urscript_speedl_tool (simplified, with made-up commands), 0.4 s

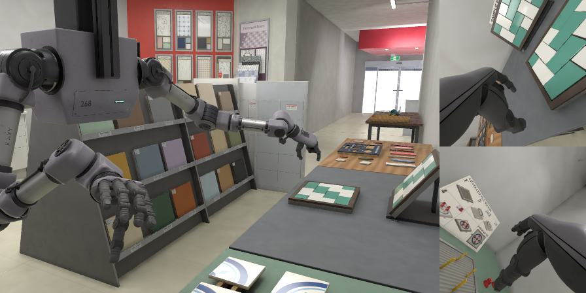R -141 243 522, 18 61 -77, 54 -72 -44, 96, tips 15 -12 123, 26 105 124, 5 106 125, -16 106 122, -40 102 103. L 405 332 1566, 24 86 44, -94 9 34, 40, tips 15 -9 124, 24 -83 126, 5 -44 74, -11 -40 66, -27 -38 59. Base. Camera 467, 0 18 98, 100 -1 0

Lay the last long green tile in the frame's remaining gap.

right: speedl(in_tool([0.000, 0.000, 0.000, 0.00, 0.00, 0.00]), a=5)
right: rq_move(0)
right: set_thumb([0.000, 0.000, 0.000])
right: set_index([0.000, 0.000, 0.000])
right: set_middle([0.000, 0.000, 0.000])
right: set_ring([0.000, 0.000, 0.000])
right: set_little([0.000, 0.000, 0.000])
left: speedl(in_tool([-0.112, 0.016, -0.063, 0.00, 0.00, 0.00]), a=5)
left: rq_move(150)
left: set_thumb([0.000, 0.000, 0.000])
left: set_index([0.000, 0.000, 0.000])
left: set_middle([0.000, 0.000, 0.000])
left: set_ring([0.000, 0.000, 0.000])
left: set_little([0.000, 0.000, 0.000])
set_base([0.000, 0.000, 0.000])
